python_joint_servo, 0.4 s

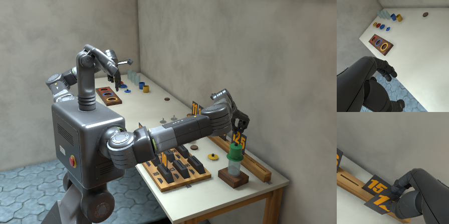R joints 107 26 -109 69 -108 64 -115, 675 -183 183, 1 -1 -100, 97 -26 1, 0, tips 15 39 124, 24 53 126, 7 53 125, -10 42 57, -22 41 52. L joints 105 80 -77 108 62 -105 72, 425 500 289, 0 0 -100, -57 -82 0, 49, tips 15 -15 125, 24 -79 126, 6 -78 125, -10 -40 66, -21 -39 60. Torso joints 266. Base. Camera -403 -976 850, 58 71 -40, 77 -64 -1
right.servo_j([1.871, 0.453, -1.894, 1.208, -1.893, 1.115, -2.002])
right.gripper.move(0.000)
right.move_thumb(0.015, 0.039, 0.124)
right.move_index(0.024, 0.053, 0.126)
right.move_middle(0.007, 0.053, 0.125)
right.move_ring(-0.010, 0.042, 0.057)
right.move_little(-0.022, 0.041, 0.052)
left.servo_j([1.839, 1.398, -1.340, 1.878, 1.076, -1.834, 1.256])
left.gripper.move(0.049)
left.move_thumb(0.015, -0.015, 0.125)
left.move_index(0.024, -0.079, 0.126)
left.move_middle(0.006, -0.078, 0.125)
left.move_ring(-0.010, -0.040, 0.066)
left.move_little(-0.021, -0.039, 0.060)
torso.move(0.266)
base.move(0.000, 0.000, 0.000)

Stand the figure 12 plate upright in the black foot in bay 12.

right.servo_j([1.894, 0.305, -1.889, 1.326, -1.934, 1.227, -1.753])
right.move_thumb(0.016, 0.046, 0.121)
right.move_index(0.023, 0.050, 0.124)
right.move_middle(0.006, 0.049, 0.123)
right.move_ring(-0.010, 0.042, 0.056)
right.move_little(-0.021, 0.041, 0.052)
left.servo_j([1.841, 1.397, -1.338, 1.879, 1.076, -1.837, 1.257])
left.gripper.move(0.048)
left.move_index(0.024, -0.078, 0.126)
